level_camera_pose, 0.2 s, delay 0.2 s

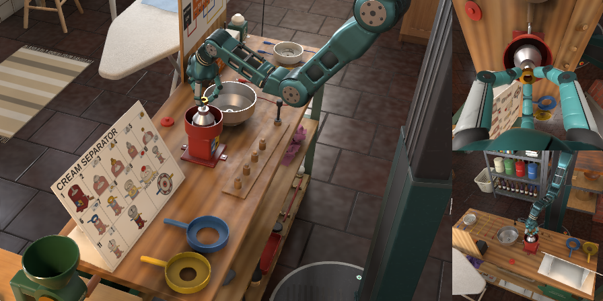R -58 1063 1494, 0 100 0, 69 0 -73, 24, tips 0 -20 151, 18 10 151, -18 10 151. Base. Camera 1290, 1 65 76, 100 -1 0
R486766623500600500569500427024t500500500i500500500m500500500 B500500500

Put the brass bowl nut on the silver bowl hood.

R486771623500600500569500427009t500520489i474485483m526485483
